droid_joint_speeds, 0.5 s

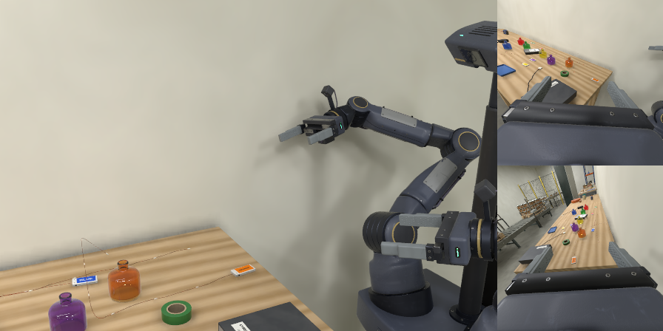R joints 7 -57 -23 114 21 52 132, 233 -390 270, 97 12 -19, 9 -98 -17, 110. L joints -8 -18 -11 116 61 57 87, 381 133 245, 51 -84 -16, -85 -53 4, 110. Torso joints 334. Base. Camera 1040 758 654, -47 -82 -31, -87 50 0

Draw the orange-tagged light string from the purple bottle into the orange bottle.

[0.00, 0.01, 0.01, -0.01, 0.00, 0.00, 0.01, 0.00, 0.00, 0.00, 0.00, -0.02, -0.01, 0.01, 0.02, 0.00, 0.090, 0.000, 0.000, 0.000]
